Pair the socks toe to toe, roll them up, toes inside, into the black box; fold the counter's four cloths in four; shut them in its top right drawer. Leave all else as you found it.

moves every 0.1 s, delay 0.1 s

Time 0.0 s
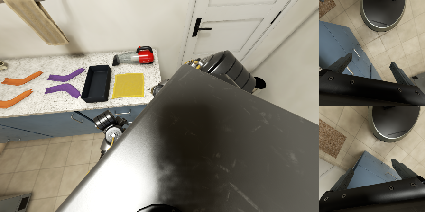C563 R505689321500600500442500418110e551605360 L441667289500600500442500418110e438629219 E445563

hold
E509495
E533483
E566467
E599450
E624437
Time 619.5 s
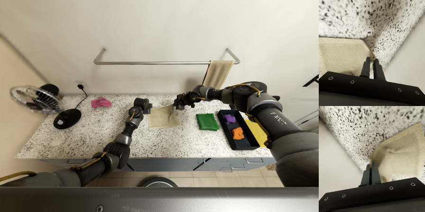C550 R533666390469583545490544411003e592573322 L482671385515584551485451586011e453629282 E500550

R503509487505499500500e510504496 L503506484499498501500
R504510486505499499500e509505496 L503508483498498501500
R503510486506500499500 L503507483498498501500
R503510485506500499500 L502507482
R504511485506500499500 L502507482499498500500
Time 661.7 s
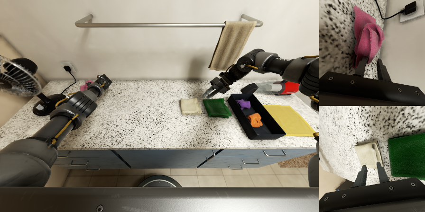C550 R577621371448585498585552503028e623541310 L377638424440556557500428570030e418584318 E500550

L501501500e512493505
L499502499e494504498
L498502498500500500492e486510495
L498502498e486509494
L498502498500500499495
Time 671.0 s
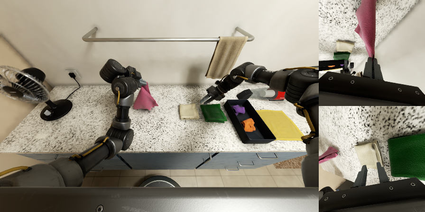C550 R577638371448585498585552503028e620552312 L481595372549569554467457584003e457616298 E500550

Re495493502 L500477499e500478501
Re495493502 L500477499e499478501
Re495493502 L500477500e499478501
Re494493502 L500478500e500478501
Re493493502 L500478500e500478500
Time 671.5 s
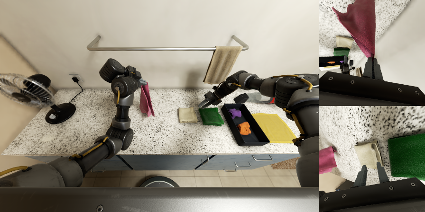C550 R577649371448585498585553503028e617559314 L481594372549569554467457584003e457616298 E500550

Re493493502 L500479500e501479499
Re493494502 L500480500e501480499
Re492494502 L500481500e500480499
R500499500e492494501 L499483500e500481498
Re493495501 L499485499e501484498
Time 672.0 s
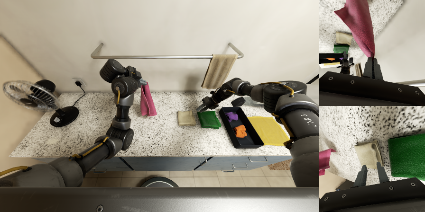C550 R577661371447585498585553503028e613567315 L481595372549569554467457584003e457616298 E500550

Re494496501 L500487499e501487499
Re495497501 L500488500e500489500
Re496498500 L500490500e500490500
L500493500e499493500
L500495499e499496500
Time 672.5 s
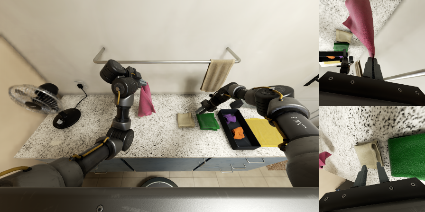C550 R577668371448585498585552503028e609572315 L481596372549569554467457584003e457615297 E500550

Le500498500
hold
hold
R500499500
hold
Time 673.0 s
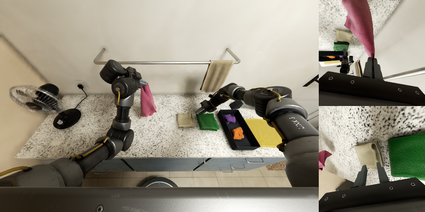C550 R577668371448585498585552503028e609573315 L481596372549569554467457584003e457615297 E500550

hold
hold
hold
hold
hold
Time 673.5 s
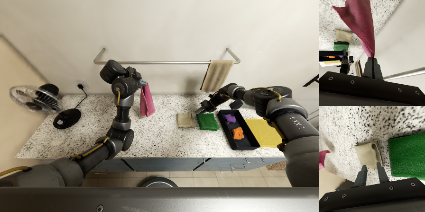C550 R577668371448585498585552503028e609572315 L481596372549569554467457584003e457615297 E500550

hold
hold
hold
hold
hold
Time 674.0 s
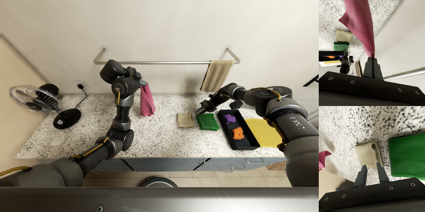C550 R577668371448585498585552503028e609572315 L481596372549569554467457584003e457615297 E500550

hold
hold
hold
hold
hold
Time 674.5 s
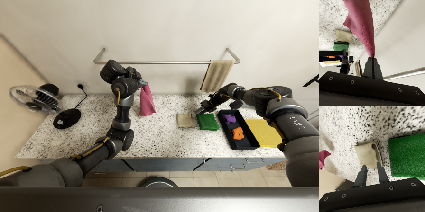C550 R577668371448585498585552503028e609572315 L481596372549569554467457584003e457615297 E500550

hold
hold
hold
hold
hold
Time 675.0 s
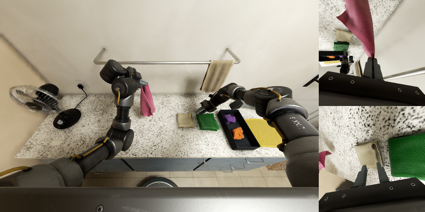C550 R577668371448585498585552503028e609572315 L481596372549569554467457584003e457615297 E500550

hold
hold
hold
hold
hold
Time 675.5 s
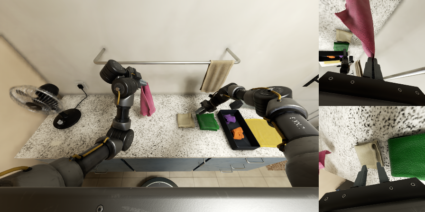C550 R577668371448585498585552503028e609572315 L481596372549569554467457584003e457615297 E500550

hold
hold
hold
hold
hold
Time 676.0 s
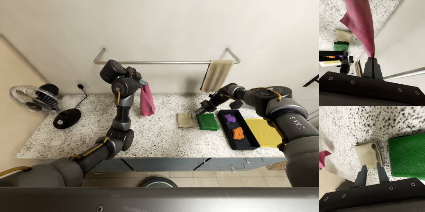C550 R577668371448585498585552503028e609572315 L481596372549569554467457584003e457615297 E500550

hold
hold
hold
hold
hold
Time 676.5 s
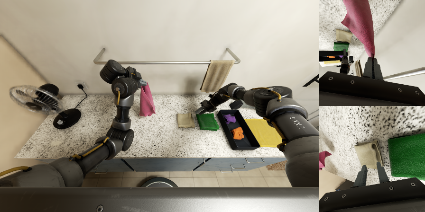C550 R577668371448585498585552503028e609572315 L481596372549569554467457584003e457615297 E500550

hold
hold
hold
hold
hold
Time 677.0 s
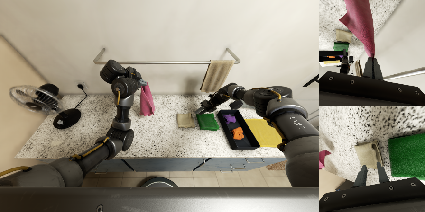C550 R577668371448585498585552503028e609572315 L481596372549569554467457584003e457615297 E500550

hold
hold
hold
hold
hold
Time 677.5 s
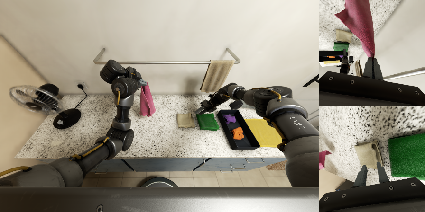C550 R577668371448585498585552503028e609572315 L481596372549569554467457584003e457615297 E500550

R494497495498503503506
R488494491497507505500
R486493490496509505500
R486492490496509506500
R485492490496509506500
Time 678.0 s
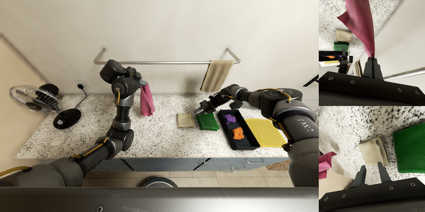C550 R572666368442582500581558492034e614572313 L481596372549569554468457584003e457615298 E500550

R485492490496509506500
R484492491495509506500
R484493490495510507500
R483492490495510507500
R483492490495511507500
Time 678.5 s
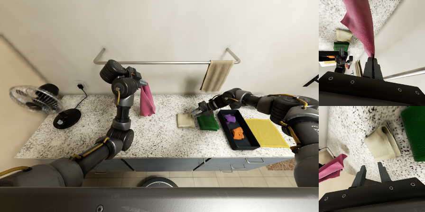C550 R564662362434575504571565473034e623574306 L481596372549569554467457584003e457615297 E500550

R482491491495511507500
R482492490495511507500
R481492491495511508500
R481492491495512508500
R480491491494512508500 L500500500
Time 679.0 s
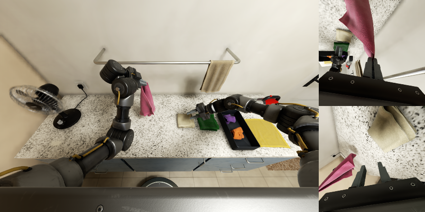C550 R554657358426566512555569453034e629579299 L481596372549569554468457584003e457615297 E500550

R480491491494513508500
R479491492494513509500
R479492491494514509500
R479492492494514509500
R478492492494514509500
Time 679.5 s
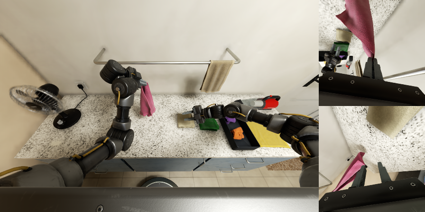C550 R542653352421556525528569433034e634588290 L481596372549569554468457584003e457615297 E500550

R478491493494514509500e501512490
R478491492494514509500e500512491
R478492492493514510500
R478492493493514510500
R478492494494515509500
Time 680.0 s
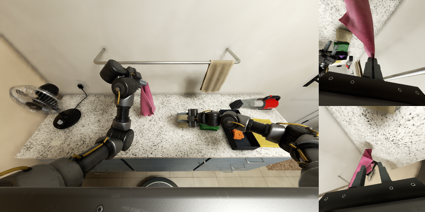C550 R531648349421547539497562421034e633595285 L481596372549569554468457584003e457615298 E500550

R478492494494515509500
R479493494494514509500
R480493495494514509500
R480494495494514509500
R480494496494514509500
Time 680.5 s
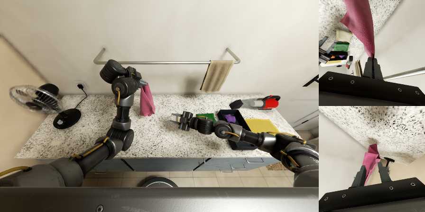C550 R521645346426540553470551419034e629603281 L481596372549569554468457584003e457615298 E500550

R481495496494513508500
R481494496494513508500
R482495497494513508500
R482496497495512508500e478521495
R483496497495512508500
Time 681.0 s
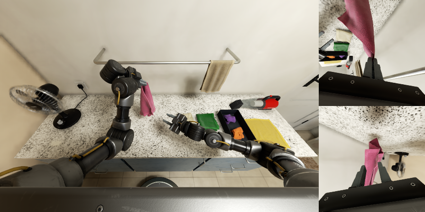C550 R511642344434537566444535425034e620615278 L481596372549569554467457584003e457615298 E500550

R484496497495512507500
R485497498495511507500
R486497499495511507500
R486497499495511506500
R486497499496510506500
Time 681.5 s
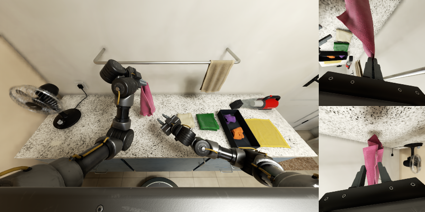C550 R503640343444535575426519436034e606625274 L481595372549569554467457584003e457615298 E500550

R486498499496510506500
R487498499496510506500
R488498500496509505500
R488499500496509505500
R488499500496509506500
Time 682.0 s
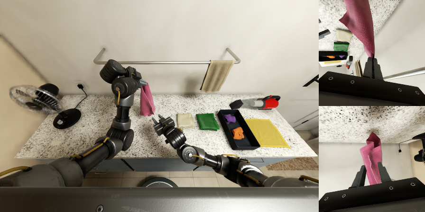C550 R496639343454536581415506448034e590634269 L481595372549569554467457584003e457615298 E500550

R488499500496508505500e469507494
R493499500498505503500e480503498
hold
R500500500500501500500
hold
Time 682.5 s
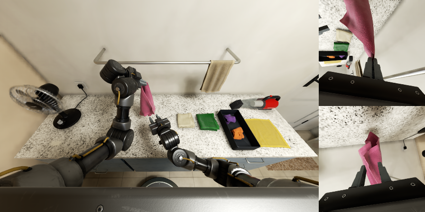C550 R492639343460537584410499457034e578637266 L482596372549569554467457584003e458615298 E500550

hold
hold
hold
hold
hold
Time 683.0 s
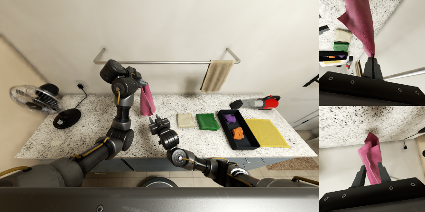C550 R492639343460537584410499457034e577638266 L481595372549569554467457584003e458615298 E500550

hold
hold
hold
R499502505
R498505511
R497507515
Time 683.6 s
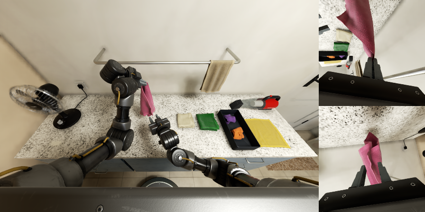C550 R492639344460537584410499457034e577637266 L481595372549569554467457584003e458615298 E500550

R496507516
R495508517
R494508517
R493507517
R493507516
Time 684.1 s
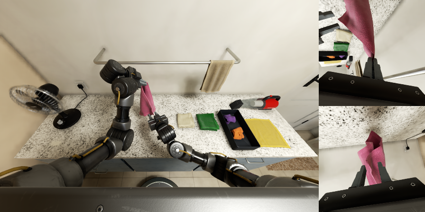C550 R489643352460537584410499457034e576636271 L481595372549569554467457584003e457615298 E500550

R493506514
R494505512e496496509
R497503506
hold
hold
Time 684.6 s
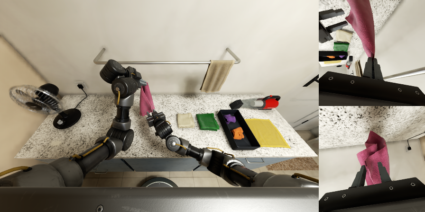C550 R486646359460537584410499457034e573634275 L481596372549569554467457584003e458615297 E500550

hold
R500500500
hold
hold
hold
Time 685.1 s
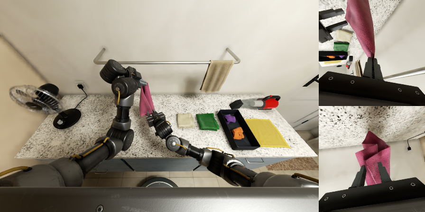C550 R486646359460537584410499457034e573634275 L481595372549569554467457584003e458615298 E500550

hold
hold
hold
hold
hold
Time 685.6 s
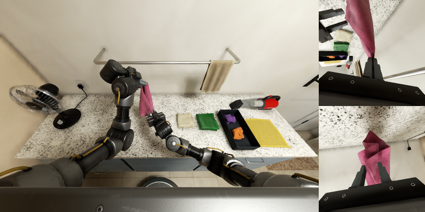C550 R486646359460537584410499457034e573634275 L481595372549569554467457584003e457615298 E500550

hold
hold
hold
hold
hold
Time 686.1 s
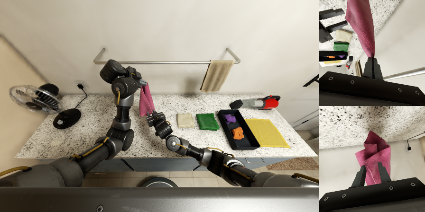C550 R486646359460537584410499457034e573634275 L481595372549569554467457584003e457615298 E500550

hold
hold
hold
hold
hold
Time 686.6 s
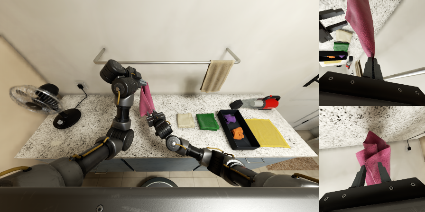C550 R486646359460537584410499457034e573634275 L481595372549569554467457584003e457615298 E500550

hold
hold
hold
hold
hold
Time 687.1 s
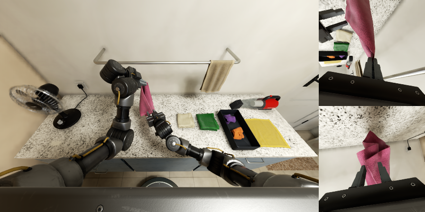C550 R486646359460537584410499457034e573634275 L481595372549569554467457584003e457615298 E500550

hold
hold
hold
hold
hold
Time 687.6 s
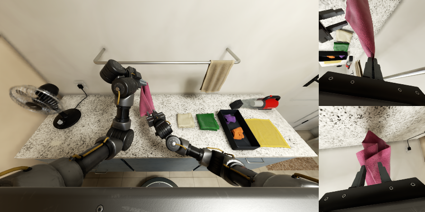C550 R486646359460537584410499457034e573634275 L481595372549569554467457584003e457615298 E500550

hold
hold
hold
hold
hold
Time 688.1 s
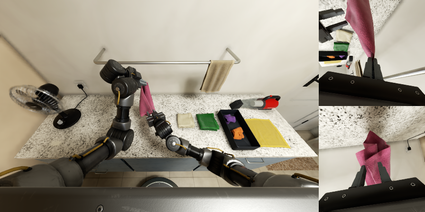C550 R486646359460537584410499457034e573634275 L481595372549569554467457584003e457615298 E500550

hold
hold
R500500500500499501500
R500500501499496502500
R501500501499492503500
R502499502499490504500
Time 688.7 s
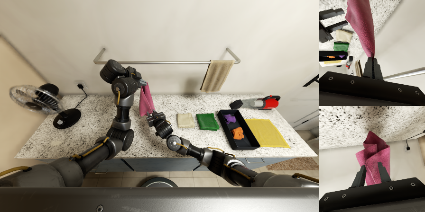C550 R486646359456537582411497454034e577633276 L481595372549569554467457584003e458615298 E500550

R503499501498489504500
R502499501498488504500
R502500501498486505500
R502500501498485505500
R503500501497485505500
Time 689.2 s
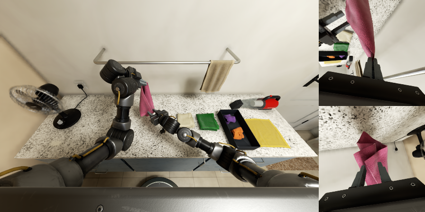C550 R487646360439536571422490438034e586630279 L481595372549569554467457584003e457615298 E500550

R503500501497484506500
R503499501497483506500
R503499501497483506500
R504499500497483506500
R504499500497484506500
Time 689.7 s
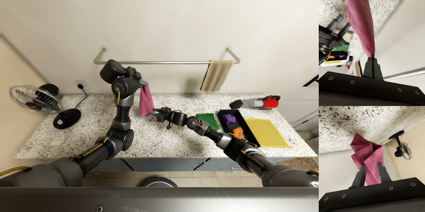C550 R488646361418531548444480419034e594622287 L481595372549569554467457584003e457615298 E500550

R504499500498485506500
R501500500498487505500
R499500501498490503500
R495500502
R493501502500498501500
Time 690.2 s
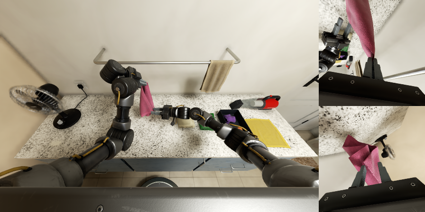C550 R490646361406525526468472410034e594616295 L481595372549569554467457584003e457615297 E500550

R491502502
R492502502
R495501501
hold
hold
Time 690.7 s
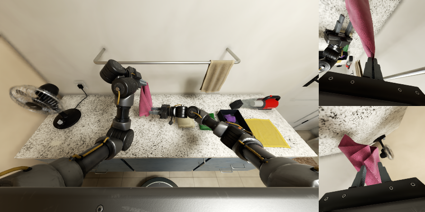C550 R486647362406524524470472409034e590615297 L481595372549569554467457584003e458615298 E500550

hold
hold
hold
hold
hold
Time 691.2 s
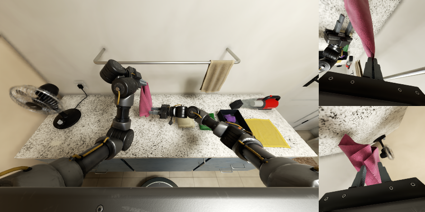C550 R486647362406524524470472409034e590615297 L481595372549569554467457584003e458615298 E500550

hold
hold
hold
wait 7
R500500500502496500500
R501500500503492501500
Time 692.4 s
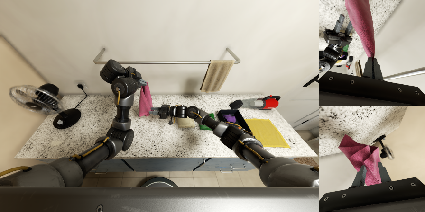C550 R486647362406524524470472409034e590615297 L481595372549569554467457584003e457615298 E500550

R501500500504489501500
R500501500504488501500
R500501500505487502500
R501501499505486502500
R502501498505485501500
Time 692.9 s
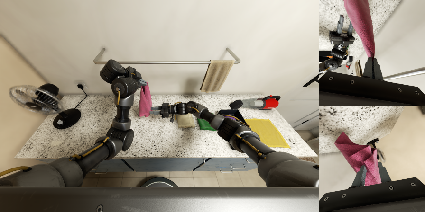C550 R486647362402520507489478403034e585608305 L481595372549569554467457584003e457615298 E500550

R501501499506485502500
R501502500506485502500
R502502500506484502500
R502500500505487501500
R500499501504490501500e462499498
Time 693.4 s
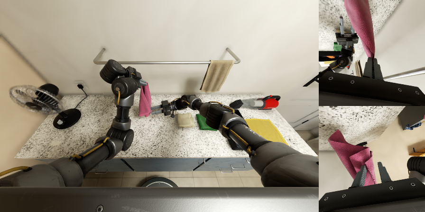C550 R487648361403517482516488402034e566595316 L481596372549569554467457584003e457615297 E500550

R500500500503492502500
R499501496503493501500e476514488
R495502494e488511492
R492502496e498505496
R491502497e504501500
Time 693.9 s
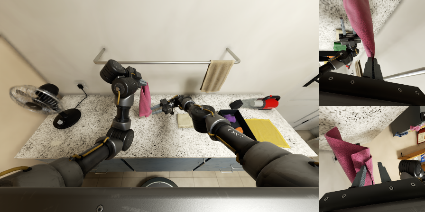C550 R487648361406517469530494405034e551598313 L481596372549569554468457584003e457615298 E500550

R493502497e507500502
R494501498e505499502
R496501499e503500501
R498500499e501500500
Re500500500
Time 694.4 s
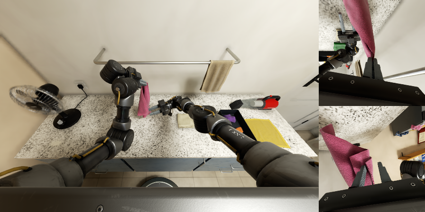C550 R483649360406517470530494405034e553598313 L481596372549569554467457584003e457615298 E500550

hold
hold
R500500500
hold
hold
